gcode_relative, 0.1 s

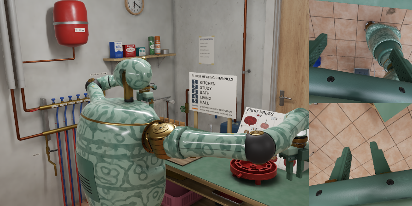R 453 -482 204, 1 0 -100, 96 -26 1, 34. L 361 375 296, 0 0 -100, 0 -100 0, 110. Base. Camera -523 -1041 714, 54 81 -21, 83 -56 -3

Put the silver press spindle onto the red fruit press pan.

M100 (base) 8.9 11.2 1.8
